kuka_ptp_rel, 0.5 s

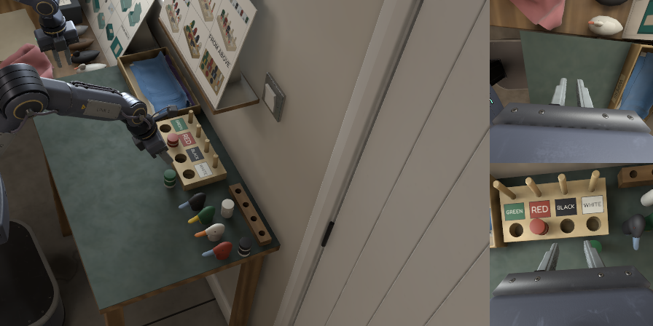R joints -13 34 -16 95 -27 29 23, 586 -231 83, 42 -4 -91, -9 -100 0, 46. L joints -6 21 6 102 -27 58 -70, 458 180 131, 9 -1 -100, 99 -9 9, 18. Torso joints 446. Base. Camera 93 -1202 1362, 40 50 -76, 85 -52 11

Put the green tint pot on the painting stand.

R: PTP_REL {A1 5.91, A2 -1.51, A3 0.41, A4 3.39, A5 0.51, A6 -4.31, A7 -4.71}
L: PTP_REL {A1 0.01, A2 0.05, A3 0.00, A4 -0.05, A5 0.00, A6 0.01, A7 -0.02}
